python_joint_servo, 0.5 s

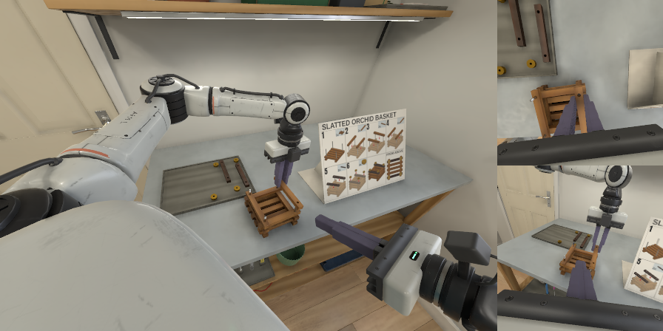R joints 92 43 -108 125 -123 12 -154, 395 75 181, 19 89 -42, 98 -21 0, 0. L joints 98 45 -102 90 95 -84 111, 508 253 103, 0 0 -100, 92 -40 0, 17. Torso joints 391. Base. Head 43 40. Camera 132 58 520, 56 52 -64, 68 -73 0
right.servo_j([1.601, 0.752, -1.879, 2.184, -2.140, 0.208, -2.696])
right.gripper.move(0.000)
left.servo_j([1.706, 0.786, -1.778, 1.575, 1.665, -1.463, 1.934])
left.gripper.move(0.017)
torso.move(0.391)
base.move(0.000, 0.000, 0.000)
head.move(0.751, 0.699)

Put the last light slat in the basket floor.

left.servo_j([1.693, 0.785, -1.781, 1.574, 1.656, -1.451, 1.935])
left.gripper.move(0.000)
